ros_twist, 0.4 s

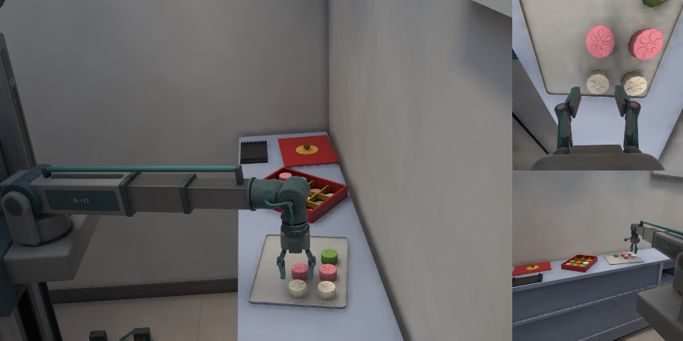R 756 -227 70, 0 0 -100, 99 -10 0, 58. Base. Camera 670 -1399 938, 0 90 -44, 100 -3 -6

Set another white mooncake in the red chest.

twist: {linear: {x: -0.001, y: -0.002, z: -0.004}, angular: {x: 0.00, y: 0.00, z: 0.00}}
gripper: {position: 0.058}
cmd_vel: {linear: {x: 0.000, y: 0.000}, angular: {z: 0.000}}
